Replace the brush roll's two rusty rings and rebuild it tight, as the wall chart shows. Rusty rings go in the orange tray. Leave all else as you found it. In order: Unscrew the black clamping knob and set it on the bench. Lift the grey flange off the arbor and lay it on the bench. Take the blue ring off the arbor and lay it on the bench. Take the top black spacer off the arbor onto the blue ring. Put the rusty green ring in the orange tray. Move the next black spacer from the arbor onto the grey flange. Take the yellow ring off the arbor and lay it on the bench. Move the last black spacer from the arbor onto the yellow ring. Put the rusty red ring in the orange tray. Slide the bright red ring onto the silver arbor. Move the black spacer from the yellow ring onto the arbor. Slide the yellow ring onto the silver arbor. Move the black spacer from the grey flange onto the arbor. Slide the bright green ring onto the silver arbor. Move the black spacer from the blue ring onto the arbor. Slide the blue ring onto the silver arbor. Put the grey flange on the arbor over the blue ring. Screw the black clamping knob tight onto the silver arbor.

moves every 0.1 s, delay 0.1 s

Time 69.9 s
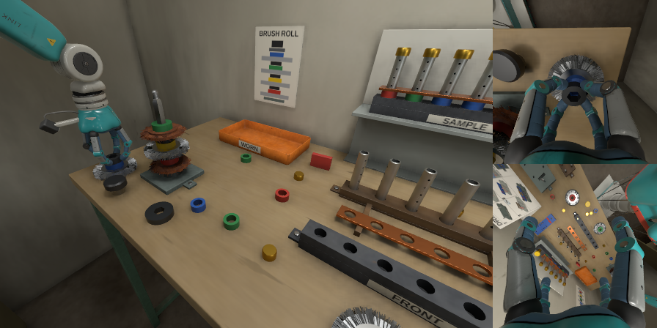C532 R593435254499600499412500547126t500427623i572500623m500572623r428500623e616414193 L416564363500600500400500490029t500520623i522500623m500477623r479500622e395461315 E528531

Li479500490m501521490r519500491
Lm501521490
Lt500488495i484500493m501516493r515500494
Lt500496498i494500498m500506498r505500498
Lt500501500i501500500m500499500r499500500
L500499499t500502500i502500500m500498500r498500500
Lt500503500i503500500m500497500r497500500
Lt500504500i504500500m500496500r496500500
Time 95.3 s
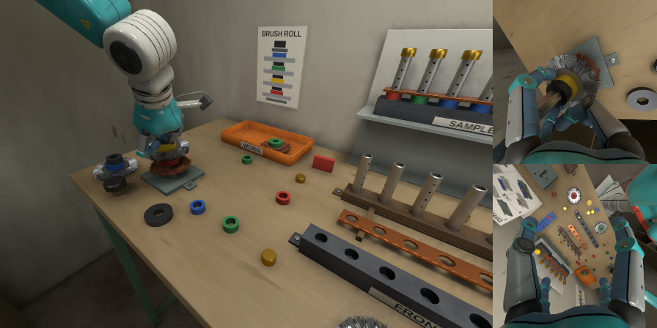C532 R593435253499600499412500547126t500427623i572500623m500572623r428500623e616415194 L457549351483589542589532468007t500477585i544500623m500456623r481500591e411454322 E528531

L502497501
L501498500
hold
hold
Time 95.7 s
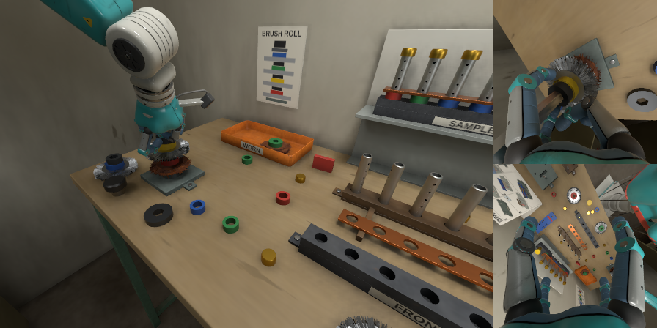C532 R593435253499600499412500547126t500427623i572500623m500572623r428500623e616415193 L458548351483589542589532468008t500477585i544500623m500456623r481500591e412454322 E528531

Li486500501m500513501
Li488500501m500511502
Li488500501m500512501
Li487500500m500513500
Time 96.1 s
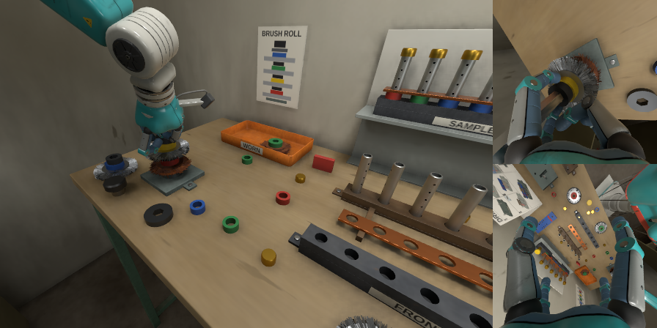C532 R593435253499600499412500547126t500427623i572500623m500572623r428500623e616415193 L458548351483589542589532468000t500477585i535500624m500464624r481500591e412454322 E528531

Li487500499m500514499
Li486500498m500514498
Li485500497m500515497
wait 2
L500492499
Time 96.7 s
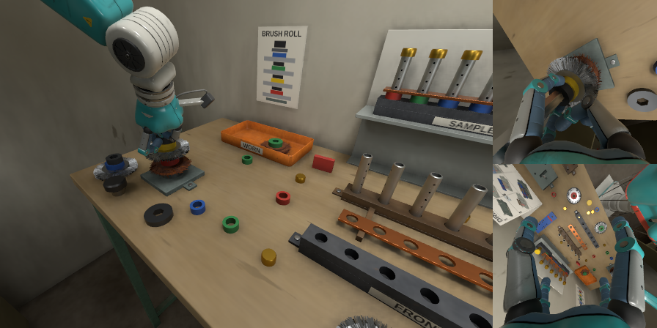C532 R593435253499600499412500547126t500427623i572500623m500572623r428500623e616415194 L458548351483589542589532468000t500477585i529500626m500470626r481500591e412454322 E528531

L500482499
L500467499
L500455499
L500445499e487472486
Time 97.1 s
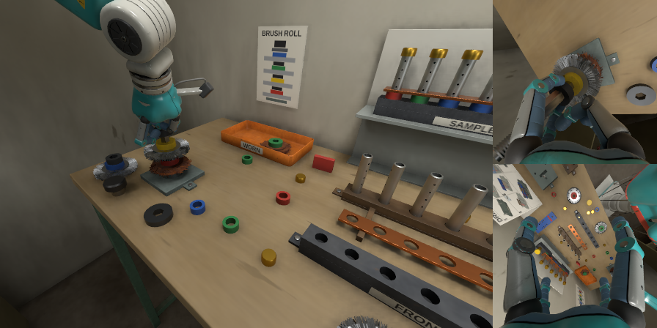C532 R593435254499600499412500547126t500427623i572500623m500572623r428500623e616415193 L458541351483589542589532468000t500477585i529500626m500470626r481500591e410450320 E528531

L500441499e487470484
L502447497
L504461493
L508486485
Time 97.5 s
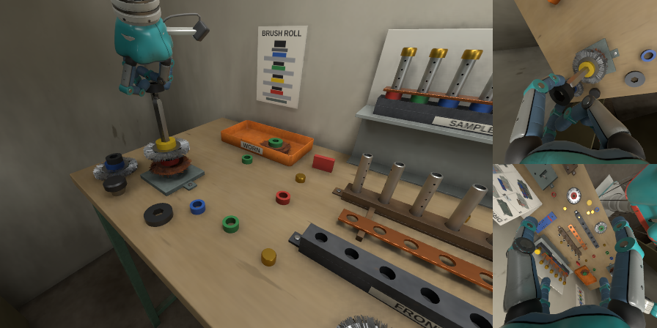C532 R593435253499600499411500547126t500427623i572500623m500572623r428500623e616415194 L458518351484589542589532468000t500477585i529500626m500470626r481500591e404439314 E528531

L512510478500500501500
L515530471
L514543467
L508550464
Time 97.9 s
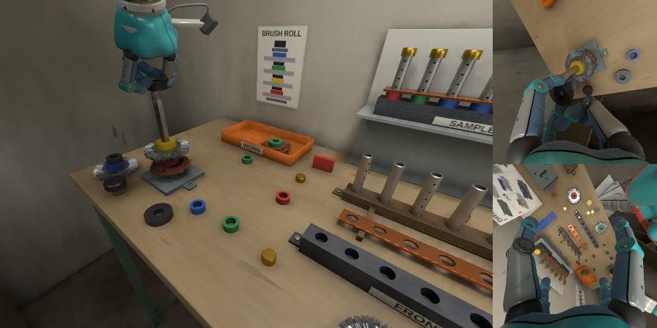C532 R593435253499600499412500547126t500427623i572500623m500572623r428500623e616415194 L463520342483589542589532468000t500477585i529500626m500470626r481500591e409439316 E528531

L501552462e526529517
L493552463500500500500e522533514
L489551465
L488551471
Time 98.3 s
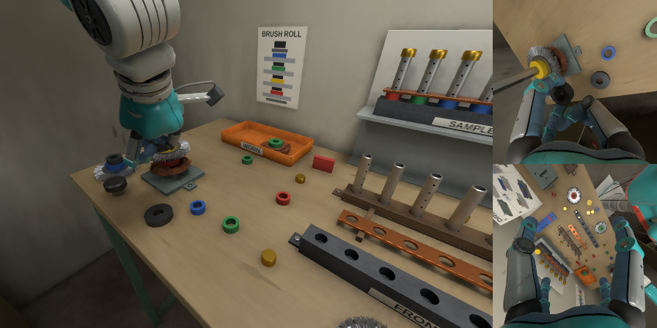C532 R593435253499600499412500547126t500427623i572500623m500572623r428500623e616415193 L464543327483589542589532467000t500477585i529500626m500470626r481500591e420451323 E528531

L491550478
L495542488
L498531495e510525501
L499520498
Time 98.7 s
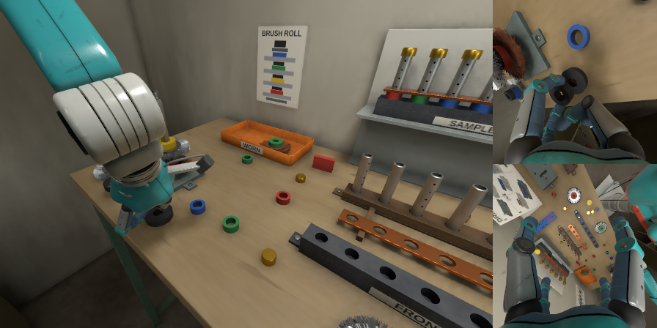C532 R593435253499600499412500547126t500427623i572500623m500572623r428500623e616415193 L461564317483589542589532468000t500477585i529500626m500470626r481500591e425470326 E528531

L499512499
hold
hold
hold
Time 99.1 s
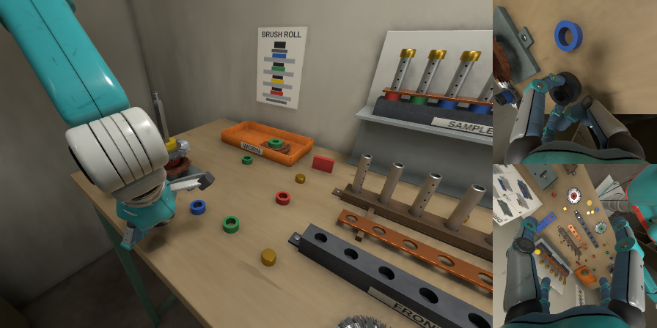C532 R593435253499600499412500547126t500427623i572500623m500572623r428500623e616415194 L461570318484589544589532468000t500477585i529500625m500470626r481500591e427474326 E528531

hold
Li505500500m500494500
Li516500500m500484500
L500504500i518500501m500483500
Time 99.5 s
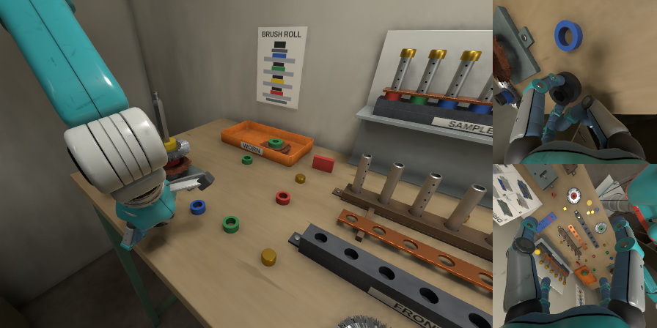C532 R593435253499600499412500547126t500427623i572500623m500572623r428500623e616415194 L461570317484589544589532468000t500477585i530500625m500470626r481500591e427474326 E528531

Li521500501m500483499
Li520500499m500493499
Li504500499m500500499
Li495500498m500504499
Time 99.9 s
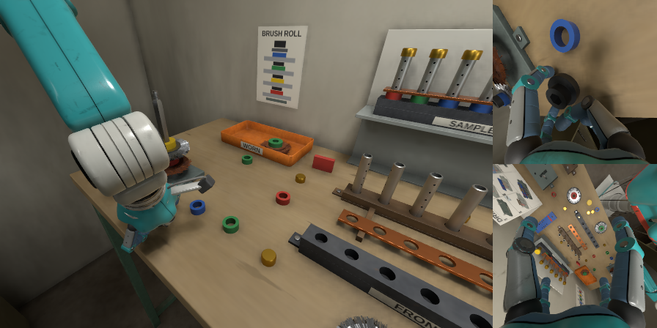C532 R593435254499600499412500547126t500427623i572500623m500572623r428500623e616415193 L461571317484589542589532468012t500477585i551500626m500452626r481500591e427475326 E528531

Lm500503498
Li494500499
Li497500499
hold
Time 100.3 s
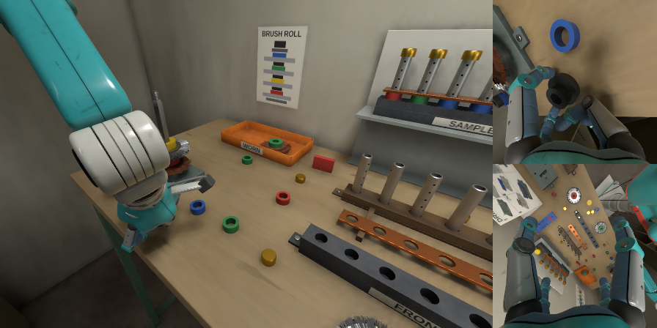C532 R593435253499600499412500547126t500427623i572500623m500572623r428500623e616415193 L461571317483589542589532467008t500477585i546500624m500456624r481500591e427475326 E528531

hold
L499489500
L499478501
L499468507
